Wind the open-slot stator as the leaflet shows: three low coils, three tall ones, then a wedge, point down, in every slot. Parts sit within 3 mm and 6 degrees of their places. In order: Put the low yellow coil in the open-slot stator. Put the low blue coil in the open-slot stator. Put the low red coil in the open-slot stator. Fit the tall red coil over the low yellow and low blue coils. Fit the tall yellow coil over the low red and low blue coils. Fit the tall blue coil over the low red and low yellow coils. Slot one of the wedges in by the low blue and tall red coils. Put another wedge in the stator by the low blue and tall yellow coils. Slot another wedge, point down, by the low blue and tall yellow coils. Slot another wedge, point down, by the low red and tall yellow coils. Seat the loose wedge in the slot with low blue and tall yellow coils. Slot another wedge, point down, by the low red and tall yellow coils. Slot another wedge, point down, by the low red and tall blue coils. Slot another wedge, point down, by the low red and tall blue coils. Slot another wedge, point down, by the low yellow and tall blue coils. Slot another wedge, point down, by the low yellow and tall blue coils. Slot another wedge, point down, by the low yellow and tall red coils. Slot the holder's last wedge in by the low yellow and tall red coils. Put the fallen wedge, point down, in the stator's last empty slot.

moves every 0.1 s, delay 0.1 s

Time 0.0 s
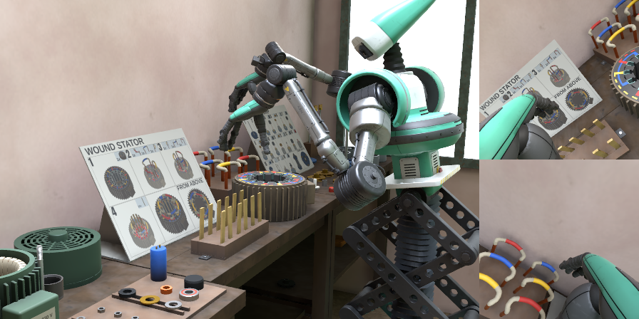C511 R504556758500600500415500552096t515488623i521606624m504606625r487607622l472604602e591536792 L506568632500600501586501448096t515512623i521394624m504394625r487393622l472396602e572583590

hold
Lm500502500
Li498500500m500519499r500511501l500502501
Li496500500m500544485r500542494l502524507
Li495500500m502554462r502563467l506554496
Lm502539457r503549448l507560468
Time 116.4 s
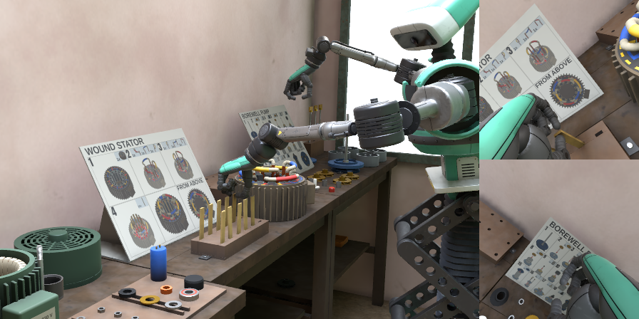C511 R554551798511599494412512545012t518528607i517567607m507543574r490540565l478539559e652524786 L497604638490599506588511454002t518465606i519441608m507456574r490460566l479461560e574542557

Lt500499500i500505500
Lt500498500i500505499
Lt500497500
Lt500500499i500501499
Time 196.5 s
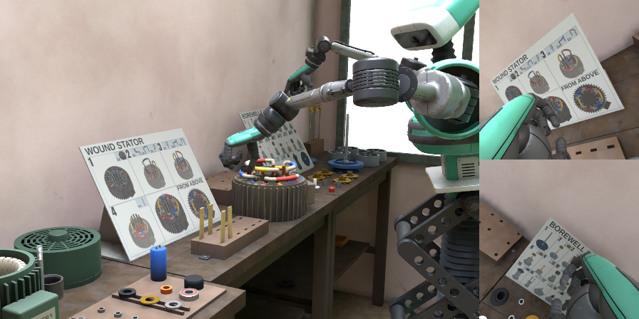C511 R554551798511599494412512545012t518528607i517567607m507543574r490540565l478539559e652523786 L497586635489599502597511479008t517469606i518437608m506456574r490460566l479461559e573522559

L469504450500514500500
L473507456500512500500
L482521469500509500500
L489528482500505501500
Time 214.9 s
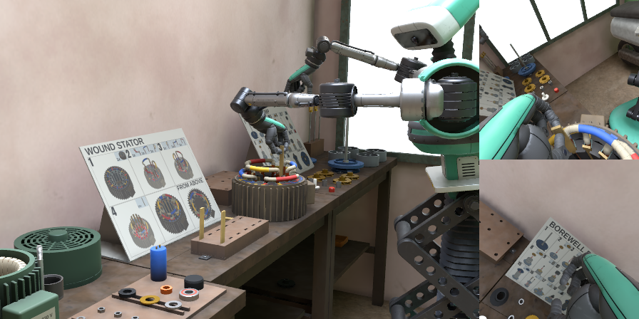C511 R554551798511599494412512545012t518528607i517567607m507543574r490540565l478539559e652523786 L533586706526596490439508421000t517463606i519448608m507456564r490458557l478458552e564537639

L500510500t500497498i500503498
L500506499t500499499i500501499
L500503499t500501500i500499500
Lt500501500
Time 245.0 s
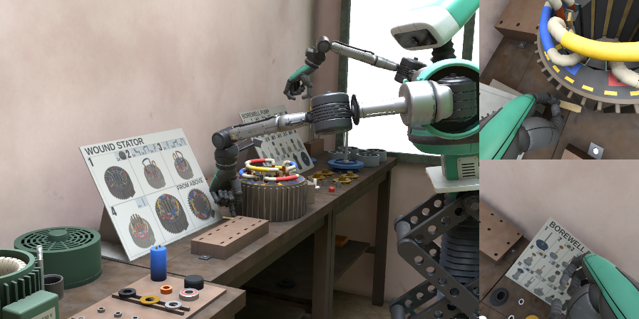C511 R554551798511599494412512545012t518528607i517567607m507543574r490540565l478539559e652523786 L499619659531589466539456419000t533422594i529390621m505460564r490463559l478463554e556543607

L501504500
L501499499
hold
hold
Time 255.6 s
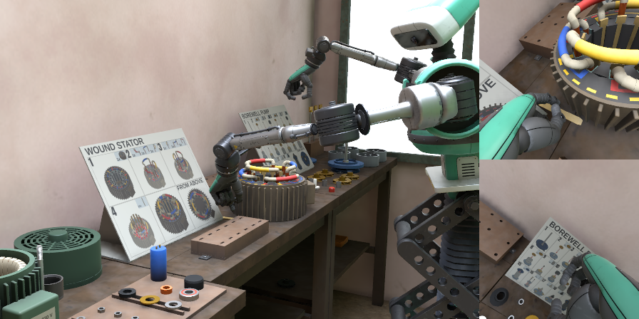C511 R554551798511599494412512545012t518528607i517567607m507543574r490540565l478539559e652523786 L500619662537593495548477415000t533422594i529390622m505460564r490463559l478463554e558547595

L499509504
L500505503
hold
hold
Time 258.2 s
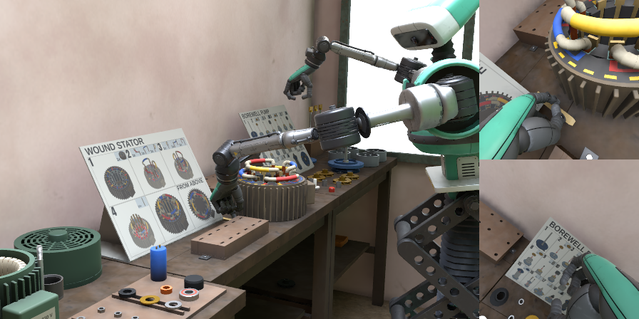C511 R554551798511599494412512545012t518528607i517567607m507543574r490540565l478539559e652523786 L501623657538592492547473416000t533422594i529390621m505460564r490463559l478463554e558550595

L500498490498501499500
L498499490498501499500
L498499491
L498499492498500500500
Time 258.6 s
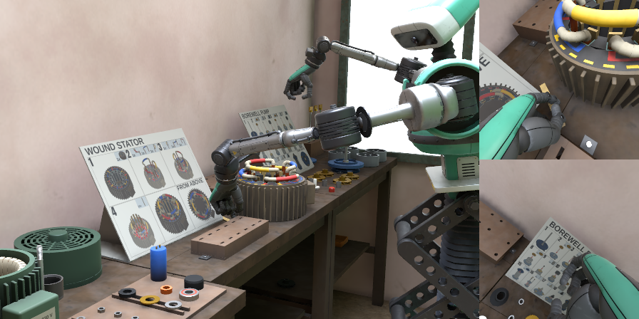C511 R554551798511599494412512545012t518528607i517567607m507543574r490540565l478539559e652523786 L501623653539592489546470416000t533422594i529390621m505460564r490462559l478463554e558549593

L498499493
L499499496
hold
hold
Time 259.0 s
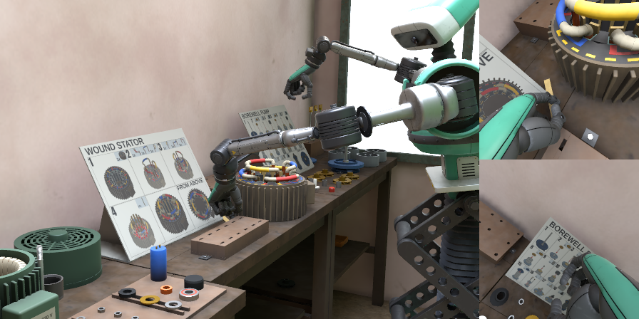C511 R554551798511599494412512545012t518528607i517567607m507543574r490540565l478539559e652523786 L500623650538591487546469417000t533422594i529390621m505460564r490463559l478463554e559549592

hold
R499500497 L499500500
R497501493500499500500 L498500500
R493504483501497500500 L497500499
R488507472501496501500
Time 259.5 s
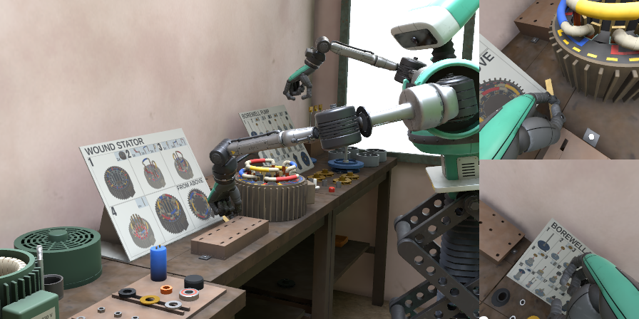C511 R553552796511599495411512544012t518528607i517567607m507543574r490540565l478539559e652523786 L499623650538591487546469417000t533422594i529390621m505460564r490463559l478463554e558549593

R483510460501495501500 L501499500
R479511452501493501500 L504496501
R478512448501492501500e480485496 L504483499
R478512447501493501500 L504469498
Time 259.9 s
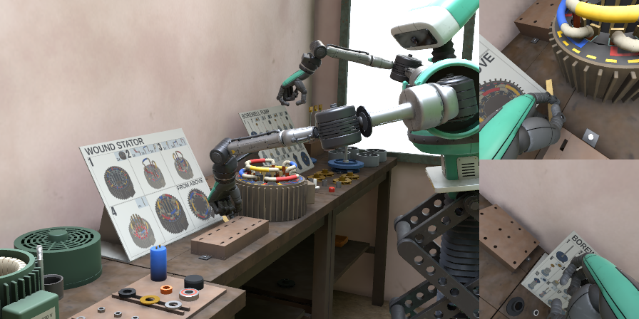C511 R546556779510599497408510537012t518528607i517567607m507543574r490540565l478539559e647520785 L500622651538591487546469417000t533422594i529390621m505460564r490462559l478463554e558549593

R478512448502493501500 L505456498e500476483
R478512448501493501500 L506450497e500473484
R478513448501492501500 L505449496e501475486
R478513448501492502500 L504454494e502480487
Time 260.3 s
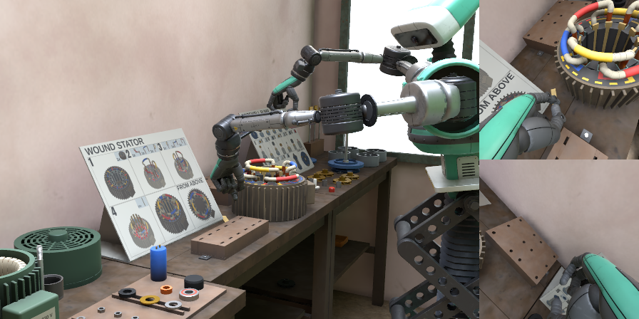C511 R537561757510600501404509527012t518528607i517567607m507543574r490540565l478539559e637513782 L502603649538592487546469417000t533422594i529390621m505460564r490463559l478463554e559540585

R477513448501493502500 L501464487501500501500
R478512448501493502500 L498474479503499503500
R478512448501493502500e462490478 L494478468504498506500
R478512448501492502500e464490476 L492476459504498508500
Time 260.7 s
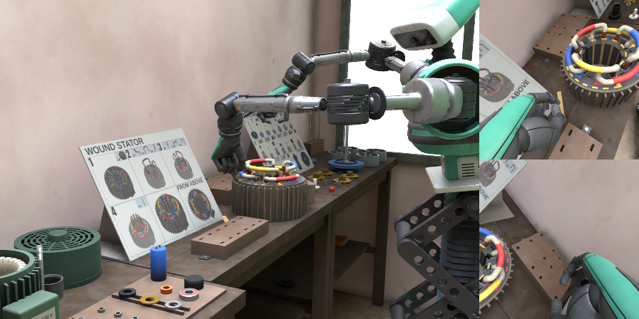C511 R527567736508600504402507517012t518528607i517567607m507543574r490540565l478539559e622508776 L502590643535593490548473416000t533422594i529390621m505460564r490463559l478463554e561534578

R478512448501492501500 L491475454504497509500
R478512448501493501500 L492475453504497510500
R478512448501493502500 L491475454503497511500
R478512448501493502500e466500466 L491475454501497511500e524493471
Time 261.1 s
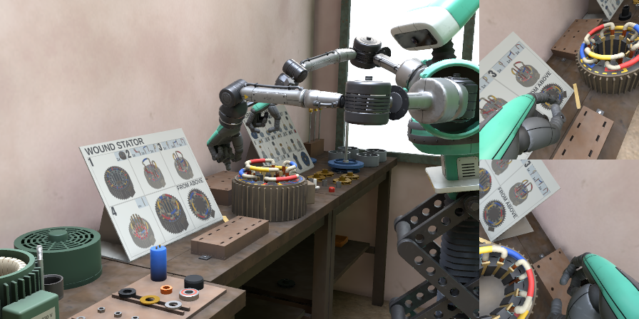C511 R518572714506600506400506506012t518528607i517567607m507543574r490540565l478539559e607506765 L498580625522598497554485417000t533422594i529390621m505460564r490463559l478463554e569531563

R478512448501492502500e468501463 L492476456500496511500e521492476
R478512449501493502500e469505461 L493478460500496511500
R478513449501493503500e472510462 L495485470499497508500
R477512449501493503500e474511459 L497489479499498505500
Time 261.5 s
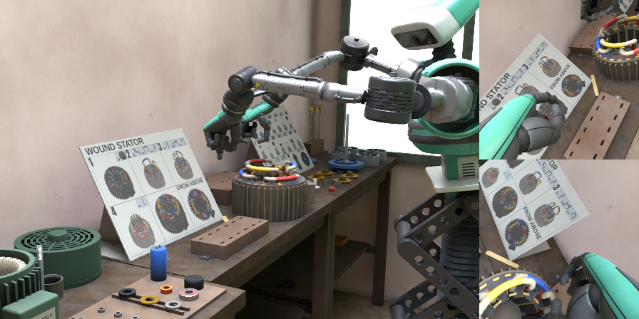C511 R509577693504600509400504496012t518528607i517567607m507543574r490540565l478539559e593507750 L494571607506600498560495420000t533422594i529390621m505460564r490463559l478463554e578529553

R477512449501492502500e476514457 L498493490
R477512450501492502500e478517454 L499498497500500501500
R478513451501493502500e482520455 L500501500
R479508454501494503500e487517455
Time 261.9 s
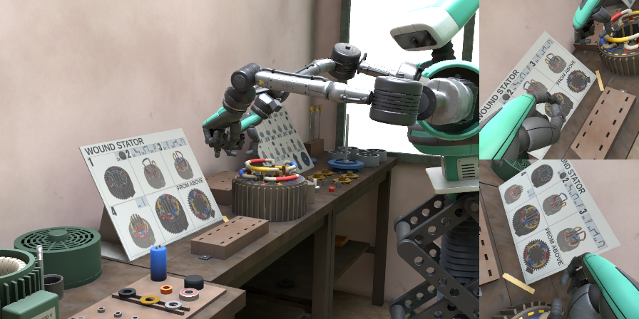C511 R500583671501599511401502485012t518528607i517567607m507543574r490540565l478539559e583513732 L493569604503600497561496421000t533422594i529390621m505460564r490463559l478463554e580529550

R485511464501495502500e490522465
R488508475501496502500e495520477
R493516488e497523490
R496523497e498524498
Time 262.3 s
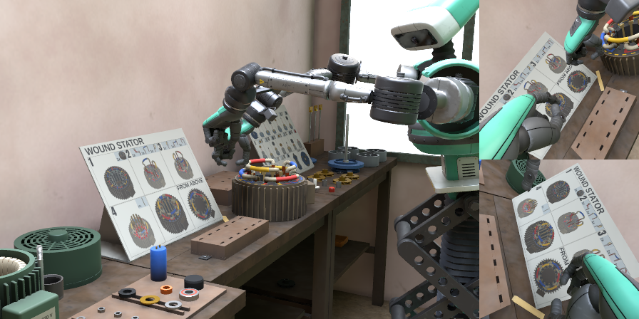C511 R494587657498599512402501478012t518528607i517567607m507543574r490540565l478539559e579521717 L493569603503600497561496421000t533422594i529390621m505460564r490463559l478463554e580529550

R499531501e498529502
R499535501e500533502
R500538500e501535500
R500538500e503535498
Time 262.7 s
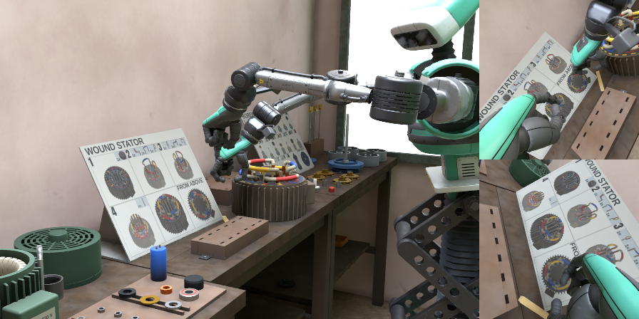C511 R493600657498599512402501478012t518528607i517567607m507543574r490540565l478539559e578533716 L493569604503600497561496421000t533422594i529390621m505460564r490463559l478463554e580529550

R500538500e505535496
R500536500e506533494
R501529500e505527495
R500519500e506519497
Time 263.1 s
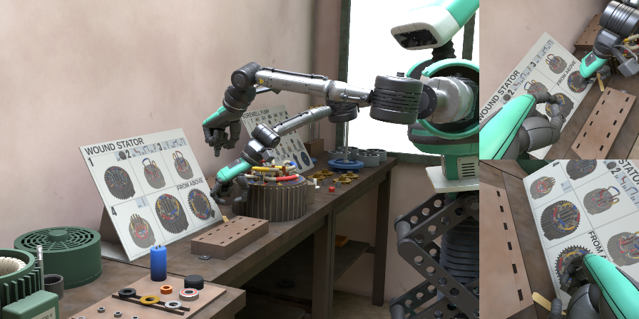C511 R493616657498599512402501478012t518528607i517567607m507543574r490540565l478539559e579547713 L493569604503600497561496421000t533422594i529390621m505460564r490463559l478463554e580529550

R500509500
hold
hold
hold
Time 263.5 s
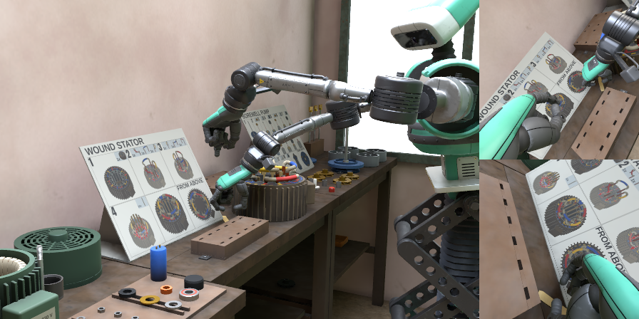C511 R493619657498599512402500478012t518528607i517567607m507543574r490540565l478539559e580552712 L493569604503600497561496421000t533422594i529390621m505460564r490463559l478463554e580529550

R500500501
Lt499507508i497501501
Lt496528524i493502502m500499503r500499501l501499500
Lt491557531i491504503m501499505r500499504l501499502
Lt487571521i491504502m501498508l501499503
Lt486558506i493503501m501498507r500498505l501500502
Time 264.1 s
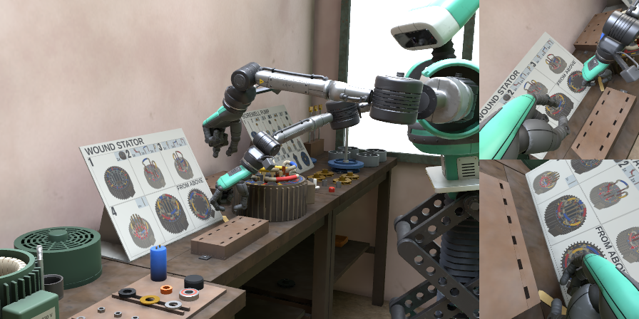C511 R493619657498599512402500478012t518528607i517567607m507543574r490540565l478539559e580552712 L493569604503600497561496421009t529449619i522391623m506459567r490462560l478462555e580529550

Lt491536496m500498505l500499503
Lt495517496r500499503
Ll500499502
R500501500
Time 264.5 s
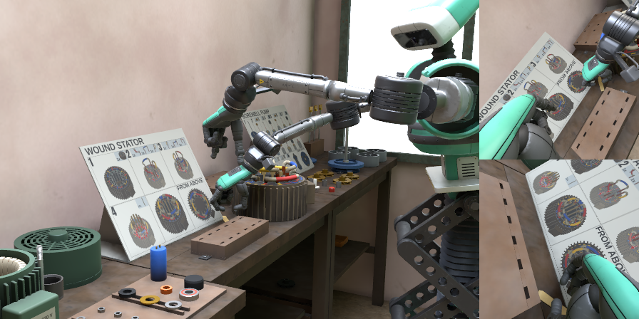C511 R493619657498599512402500478012t518528607i517567607m507543574r490540565l478539559e580552712 L493569604503600497561496421069t516509624i515394624m506457574r490460565l478461559e580529550

R500505502499499501500
R499512503499498501500
R499519503500498500500
R500522501
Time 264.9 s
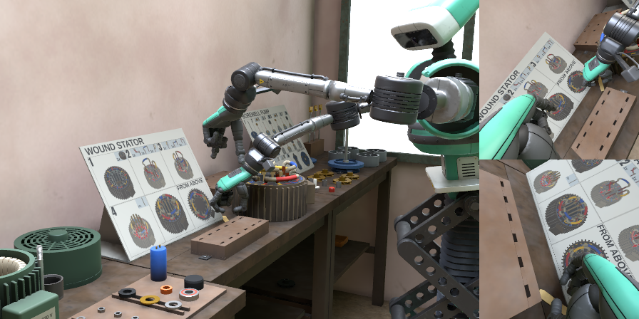C511 R493622658497599511403499477012t518528607i517567607m507543574r490540565l478539559e581554713 L493569604503600497561496421072t515512623i515394624m506457574r490460566l478461559e580529550

R500518500
R500511500
hold
hold
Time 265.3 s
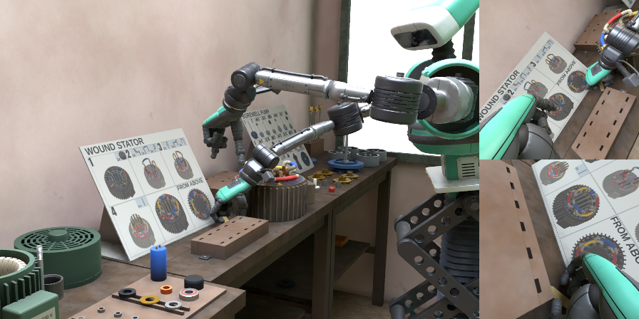C511 R493629658497599512403500476012t518528607i517567607m507543574r490540565l478539559e582557710 L493569604503600497561496421072t515512623i515394624m506457574r490460566l479461559e580529550

hold
R500500500
R500501500
hold
hold
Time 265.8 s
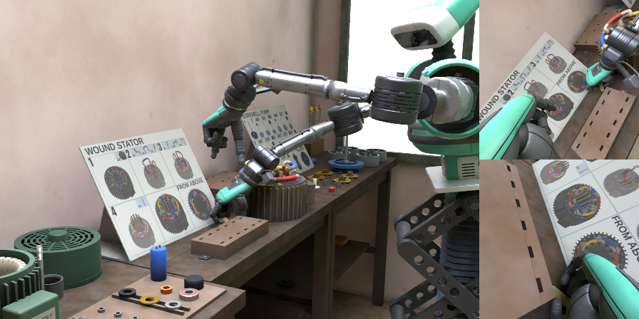C511 R493630658497599512403500476012t518528607i517567607m507543574r490540565l478539559e582557709 L493569604503600497561496421072t515512623i515394624m506457574r490460566l479461559e580529550

R500501500
hold
hold
hold
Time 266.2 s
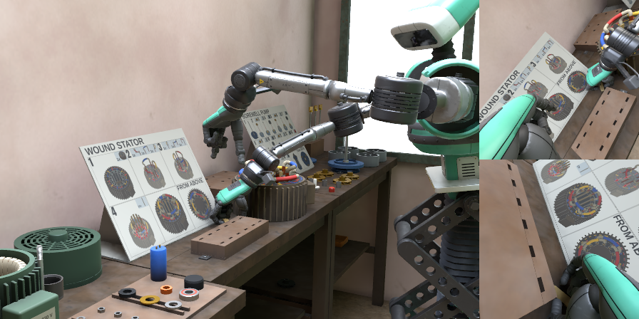C511 R493630658497599512403500476012t518528607i517567607m507543574r490540565l478539559e582558709 L493569604503600497561496421072t515512623i515394624m506457574r490460566l479461559e580529550

Rt500502500i500498501
Rt500505500i501496501
Ri501495500
Ri501494500
Ri500495500
Rt500501500i500495500
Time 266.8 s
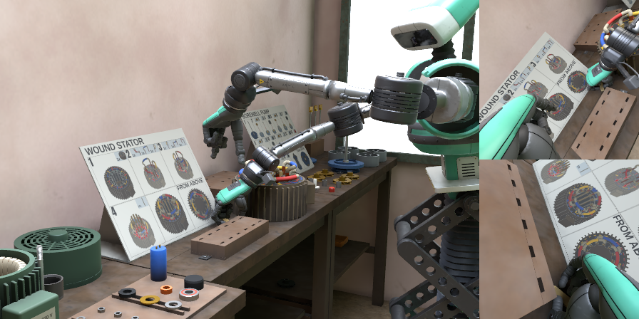C511 R493630658497599512403500476004t518533607i518560608m507543574r490540565l478539559e582558709 L493569604503600497561496421072t515512623i515394624m506457574r490460566l479461559e580529550

Rt500502500i500495500
Rt500499499i500499499
Rt501502497i501497497m500500499r500500499l500500499
R501501500t501503497i501497497m500500497r500500497l501500497
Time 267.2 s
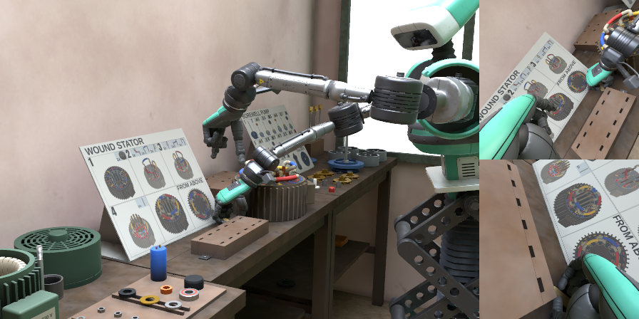C511 R493630658497599512403500476003t517532607i518558608m507543574r490540565l478539559e582558709 L493569604503600497561496421072t515512623i515394624m506457574r490460566l479461559e580529550

Rt500504498i501496498
R500501500m500500497r500500497l501501497
Rm500500497r500500497
Rm500500497l500500498
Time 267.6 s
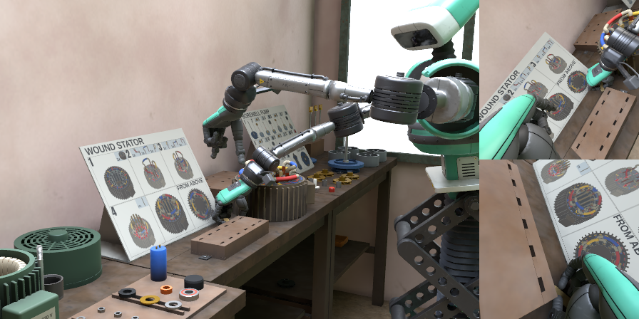C511 R493630658497599512403500476003t518533606i519558608m507543570r491540562l479540556e582558709 L493569604503600497561496421072t515512623i515394624m506457574r490460566l479461559e580529550

Rm500500497r500500497l500500498
hold
Rm500501497r499501498l500501498
hold
hold
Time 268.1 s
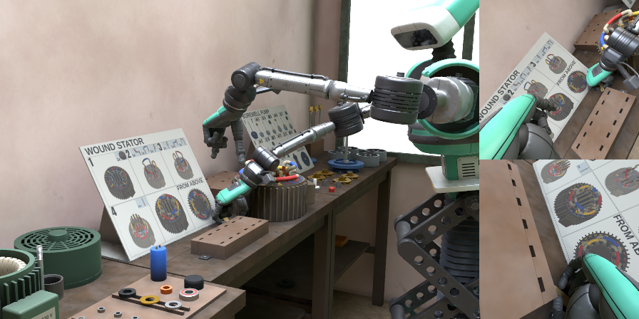C511 R493630658497599512403500476003t518533606i519558608m507544566r490540558l479540553e582558709 L494569604503600497561496421072t515512623i515394624m506457574r490460566l479461559e580529550

R500499501r500502499 L500499500t500495502i500505502
R500497501 Lt500489501i499511502
R500493500 Lt500488501i500511501
R501490500 Lt500489500i500511498
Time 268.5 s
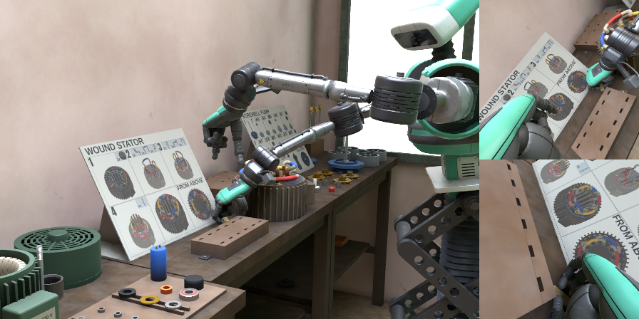C511 R493630658497599512403500476003t518533606i519558608m507544565r490542557l479541552e582558709 L493569604503600497561496421061t515506624i515403626m506457574r490460566l479461559e580529550

R501488499 Li500511491
R501487499 Li500513484
R501483498 L500499500t500500497i501511485
R500481499t500502500i500497500 Lt500495493i501510492
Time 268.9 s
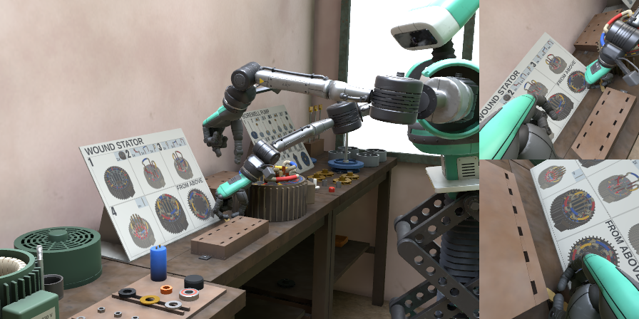C511 R493625658497599512403500476000t518535605i519555606m507544565r490543557l479541552e581556711 L493569604503600497561496421043t515496624i515420613m506457574r490460566l479461559e580529550

R500484498i500498500 Lt501489485i502510498
R501491498t500503502i500498502m499499510r500498509l500498508 L501499500t500489484i501511499
Rt500503501i500498501 Lt501491489i501506500
Rt500504501 Lt501491496i501504500
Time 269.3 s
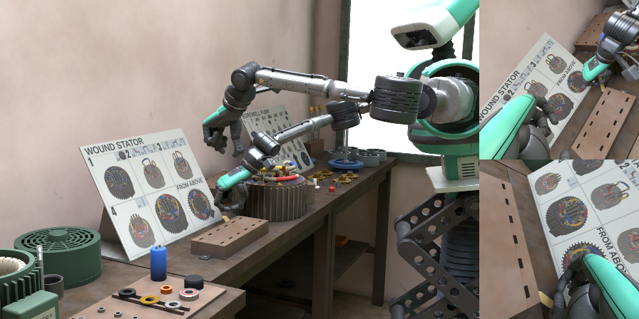C511 R493619657497599512403500476000t518538606i519552608m506543570r490541562l479539557e581554713 L493568604503600497561496421024t516484609i517433608m506457574r490460566l479461559e580529550

Rt500504500m500501502 Lt501489499i500502500
Rt500500499i500499500 Lt500497499i500502499
Rt500502498i500497498m500500499r500500499l501500499 Lt500499499i500504499m500500498r500499498l500500498
Rm500500497r500500497l501500497 Lt500499500i500501500m500499500r500499500l501500500
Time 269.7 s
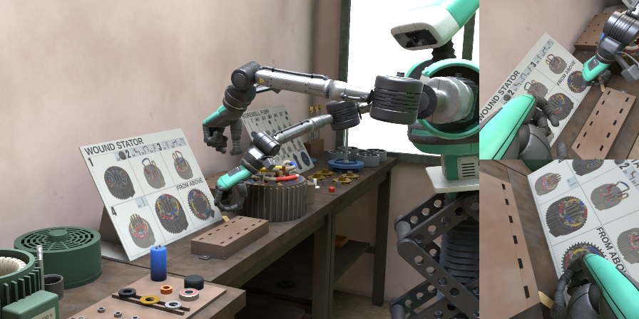C511 R493619657497599512403500476000t518539606i519552608m506543574r490541566l478539560e581553713 L493568604503600497561496421014t517475606i518436607m506457574r490460566l478461559e580529550

Rt500504498i501495497m500500497 Lt501497500i500499500m500500501r500500501
Rt501503499i501497499 Lt501496500m500500501l500500501
R500502500500501500500t500498501i499503500m500500501r500500501l500500501 Lt500499499i500501499r499500500
R501505500t500492500i498511500m500500502r500500502 Lt500499500i500500501
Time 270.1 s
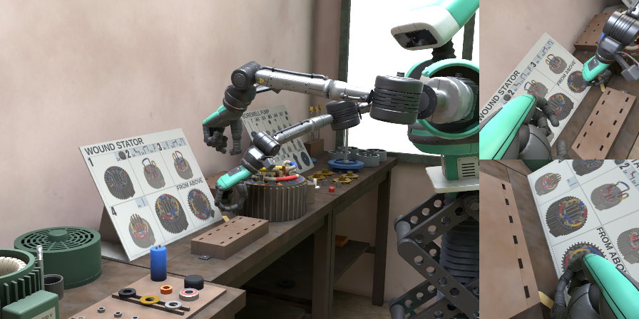C511 R493619657497599512403500476000t518540606i520551607m506543571r490540563l479539557e581553713 L493568604503600497561496421011t517472606i518436607m506457574r490460566l479461559e580529550

R501508501499502499500t500489500i498514500m500500502r500500502l500500502 Lt500499500i500501500
R501509501499503499500m500500502r500500502 Lt500496499i500503499m500500498r500500498l501500498
R501510501499503499500 Lt500499500i500499500m500499500r501500500l501500500
R501509501500502499500 L500499500m500500501
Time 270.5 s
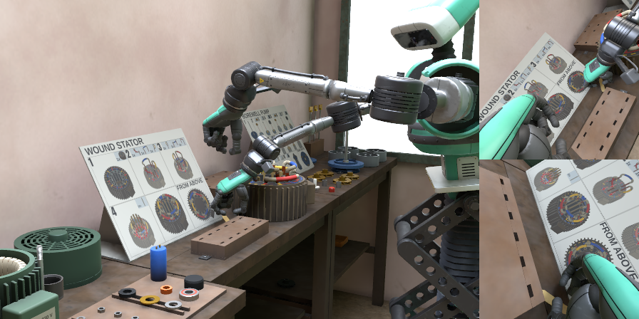C511 R493623657498599511402501480010t518529606i518565608m506543574r490540566l479539559e581555712 L493568604503600497561496421008t517470606i518437607m506457573r490460565l479461558e580529550

R501507501500502499500 Li500498501r500500501l500500501
R501507499
R500509500
R500510500 L501499500
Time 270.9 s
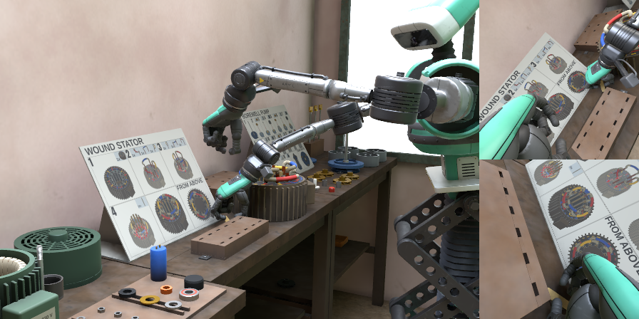C511 R494626657500599511402502482011t518529606i517566608m506543574r490540566l479539559e582556710 L493568604503600497561496421009t517470606i518435608m506457574r490460566l479461559e580529550

R500509501
R500505500
hold
hold
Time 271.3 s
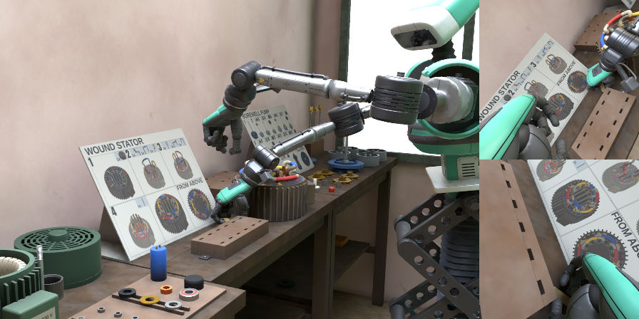C511 R494629658500599511402502482011t518529606i517566608m506543574r490540566l479539559e582558708 L494568604503600497561496421009t517470606i518435608m506457574r490460566l479461559e580529550

hold
R500500500
R500501500
hold
R501501500
hold
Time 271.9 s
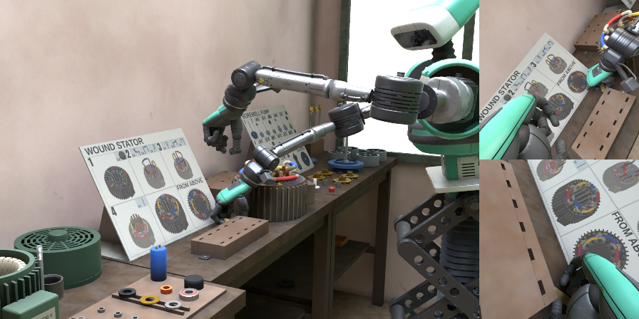C511 R494630657500599511402502482011t518529606i517566608m506543574r490540566l479539559e582558708 L494568604503600497561496421009t517470606i518435608m506457574r490460566l479461559e580529550

R500501500
R500501500499500500500
R500501500
R499501500497502500500
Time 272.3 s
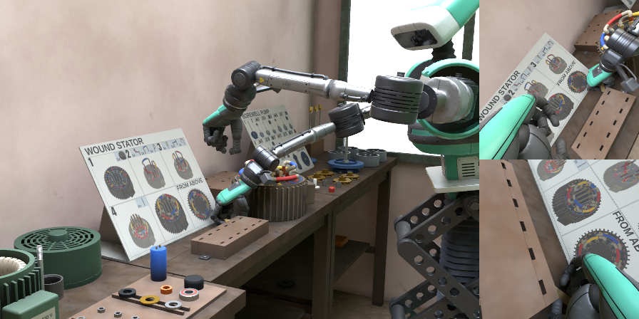C511 R494630657500599510402502482011t518529606i517566608m506543574r490540566l479539559e583558708 L494568604503600497561496421009t517470606i518435608m506457574r490460566l479461559e580529550

R498501499496503499500
R498501499495503499500
R498501500495503499500
R498501500496502500500
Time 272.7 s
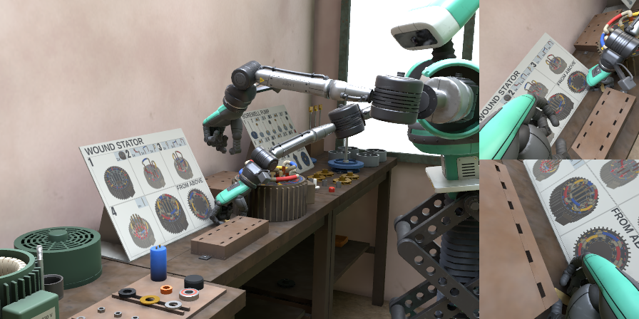C511 R493631657501600505401502485011t518529606i518565607m506543574r490540566l479539559e583559707 L494568604503600497561496421009t517470606i518435608m506457574r490460566l479461559e580529550

R499501500498502500500i500501501
R499501500499501500500
R500500500
Ri499502502
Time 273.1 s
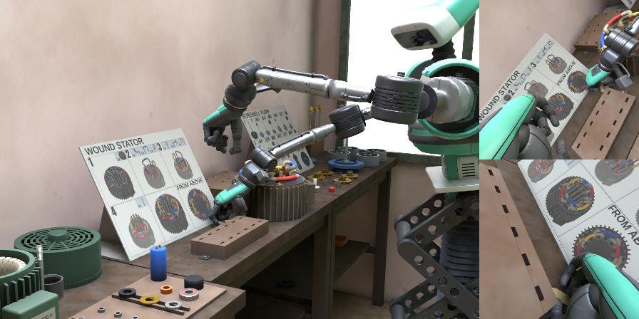C511 R492631657501600501401501487010t518529606i518565607m506543574r490540566l479539559e583559707 L494568604503600497561496421009t517470606i518435608m506457574r490460566l479461559e580529550

Ri499502502
R500501501
Ri499503501
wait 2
Ri499503502
R500501500499500500500
